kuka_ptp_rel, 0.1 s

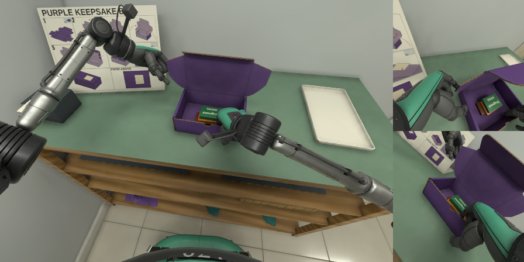R joints 38 42 -57 129 13 -77 56, 439 -57 45, 16 4 -99, 96 22 17, 25, tips 15 19 125, 16 75 125, 6 43 72, -10 40 66, -22 39 60. L joints 58 32 -36 72 82 -75 24, 597 118 134, -35 -64 -69, -94 25 24, 26, tips 15 -19 124, 15 -76 125, 6 -44 74, -10 -40 66, -22 -39 60. Torso joints 274. Base. Head 3 47. Camera 117 4 471, 61 3 -79, 5 -100 0

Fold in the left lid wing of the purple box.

R: PTP_REL {A1 -0.01, A2 0.04, A3 0.03, A4 -0.02, A5 0.05, A6 0.06, A7 -0.01}
R: GRIP(24.5)
L: PTP_REL {A1 -2.76, A2 1.97, A3 0.04, A4 6.35, A5 -2.86, A6 2.42, A7 6.66}
L: GRIP(24.8)
